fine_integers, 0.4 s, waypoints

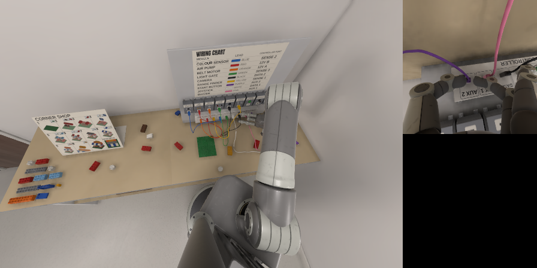R 712 191 75, 46 62 -63, -67 71 21, 13, tips 0 -19 157, 30 113 166, 0 17 160, -30 117 164. Base. Head 33 62. Camera -5 192 923, 39 26 -88, 54 -84 0
71167,19077,7465,-7602,22061,6305,1268,0,-1920,15735,3034,11341,16638,0,1678,15973,-3034,11706,16367,0,0,0,5751,10807

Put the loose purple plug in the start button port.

62363,10752,17141,-7396,22089,6281,2802,0,-2720,15735,3034,12484,15737,0,2421,16015,-3034,12564,15578,11,0,2,5749,10807
